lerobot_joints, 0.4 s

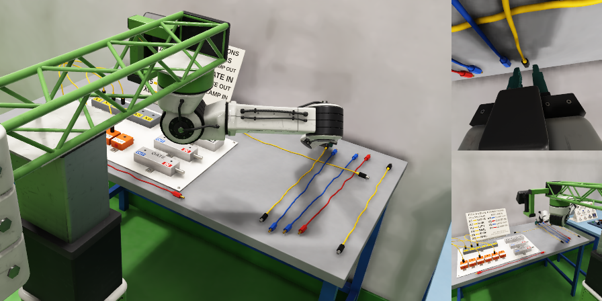R joints 62 95 -126 94 36 -20 -107, 983 -216 887, 70 6 -71, -9 100 0, 26. Torso joints 390. Base. Camera -639 -631 1813, 76 39 -53, 50 -86 8
{"j1.pos": 61.9, "j2.pos": 94.5, "j3.pos": -126.4, "j4.pos": 93.8, "j5.pos": 35.9, "j6.pos": -20.2, "j7.pos": -106.8, "grip.pos": 27, "t1.pos": 389.8, "forward.pos": 0.0, "left.pos": 0.0, "turn_left.pos": 0.0}

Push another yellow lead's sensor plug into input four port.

{"j1.pos": 60.0, "j2.pos": 92.4, "j3.pos": -127.3, "j4.pos": 89.9, "j5.pos": 35.9, "j6.pos": -18.5, "j7.pos": -107.8, "grip.pos": 27, "t1.pos": 389.8, "forward.pos": 0.0, "left.pos": 0.0, "turn_left.pos": 0.0}
